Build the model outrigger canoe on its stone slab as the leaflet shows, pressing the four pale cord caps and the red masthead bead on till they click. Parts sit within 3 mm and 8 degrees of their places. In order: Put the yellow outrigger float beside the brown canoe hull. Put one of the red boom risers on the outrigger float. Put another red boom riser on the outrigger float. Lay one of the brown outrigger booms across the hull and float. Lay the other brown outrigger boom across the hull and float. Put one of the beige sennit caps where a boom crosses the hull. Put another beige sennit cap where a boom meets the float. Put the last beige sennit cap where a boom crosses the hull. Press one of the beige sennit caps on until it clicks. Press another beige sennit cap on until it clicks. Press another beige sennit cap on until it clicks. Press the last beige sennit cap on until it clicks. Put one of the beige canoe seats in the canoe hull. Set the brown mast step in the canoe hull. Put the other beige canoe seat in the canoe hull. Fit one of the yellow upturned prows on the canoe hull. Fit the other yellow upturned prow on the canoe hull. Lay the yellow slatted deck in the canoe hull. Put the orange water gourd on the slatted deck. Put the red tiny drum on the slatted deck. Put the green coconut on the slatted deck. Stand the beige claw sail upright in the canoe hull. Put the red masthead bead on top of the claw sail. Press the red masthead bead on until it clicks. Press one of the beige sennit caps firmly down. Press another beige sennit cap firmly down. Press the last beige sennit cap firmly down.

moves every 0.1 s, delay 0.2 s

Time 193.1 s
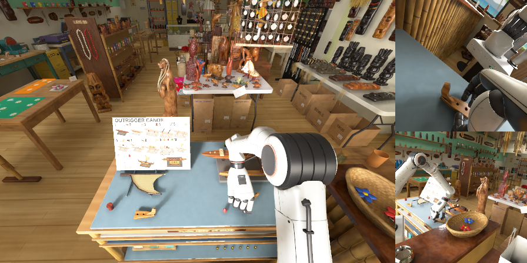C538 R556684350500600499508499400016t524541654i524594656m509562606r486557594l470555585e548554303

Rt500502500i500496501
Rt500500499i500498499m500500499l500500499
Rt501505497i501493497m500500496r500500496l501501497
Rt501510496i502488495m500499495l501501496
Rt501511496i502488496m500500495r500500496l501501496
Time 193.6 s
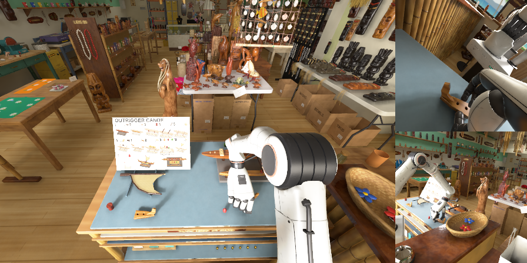C538 R556683350500600499508499400013t524543655i524594656m509561606r486557594l470555585e548554303

R500495500m500500495r500500496l501501496
R500487500t501511496i502488496m500500495r500500496
R500476500500498500500i502488495m500500496r500501496l500501497
R500466500500496500500t501512495m500500496r500501496l500500497
R498460503500494500500m500500496r500501496l500501497
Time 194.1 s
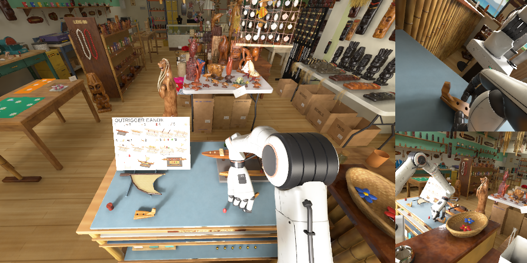C538 R555683350500600500508500400011t524544654i525592656m509561598r486557588l470557579e548553302

R497458506500490500500i502487495m500500496r499501496l500501497
R495461509500486500500
R494469511499483499500m500502498r499502498l500501498
R494475513499481499500
R494482513499481499500
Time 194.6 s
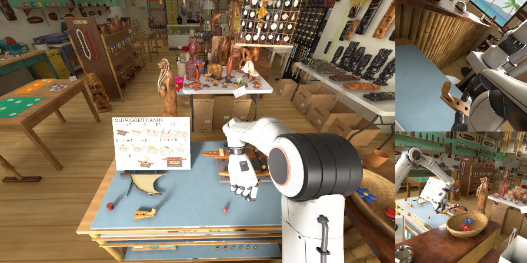C538 R554661353499600501523501403011t524544654i524592656m509561591r486559581l469559574e546546294

R494487513500481499500m500501499r500502499
R494491513500481499500
R493493512500481499500
R494495512500481500500
R494496513501481500500
